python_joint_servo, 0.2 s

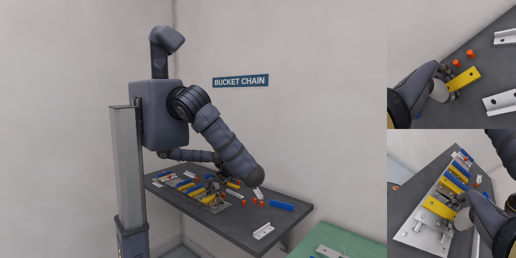R joints 33 23 -77 90 65 -51 -46, 344 39 41, -1 1 -100, -18 98 1, 28, tips 15 24 124, 24 67 125, 7 67 125, -10 42 56, -22 41 51. L joints 17 14 -34 77 -8 -57 51, 558 164 15, 2 0 -100, -98 -22 -2, 33, tips 15 -22 124, 23 -70 125, 6 -70 125, -10 -40 66, -21 -39 59. Torso joints 914. Base. Camera -323 -890 617, 50 85 -18, 86 -51 -2
right.servo_j([0.583, 0.395, -1.335, 1.578, 1.132, -0.886, -0.799])
right.gripper.move(0.028)
right.move_thumb(0.015, 0.024, 0.124)
right.move_index(0.024, 0.067, 0.125)
right.move_middle(0.007, 0.067, 0.125)
right.move_ring(-0.010, 0.042, 0.056)
right.move_little(-0.022, 0.041, 0.051)
left.servo_j([0.289, 0.253, -0.601, 1.349, -0.136, -0.998, 0.898])
left.gripper.move(0.033)
left.move_thumb(0.015, -0.022, 0.124)
left.move_index(0.023, -0.070, 0.125)
left.move_middle(0.006, -0.070, 0.125)
left.move_ring(-0.010, -0.040, 0.066)
left.move_little(-0.021, -0.039, 0.059)
torso.move(0.914)
base.move(0.000, 0.000, 0.000)

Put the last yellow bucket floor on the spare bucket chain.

right.gripper.move(0.013)
right.move_thumb(0.017, 0.048, 0.117)
right.move_index(0.023, 0.056, 0.122)
right.move_middle(0.006, 0.055, 0.120)
right.move_little(-0.021, 0.041, 0.052)
left.servo_j([0.289, 0.252, -0.600, 1.348, -0.136, -0.997, 0.899])
left.gripper.move(0.017)
left.move_thumb(0.015, -0.024, 0.124)
left.move_index(0.023, -0.066, 0.125)
left.move_middle(0.007, -0.066, 0.125)
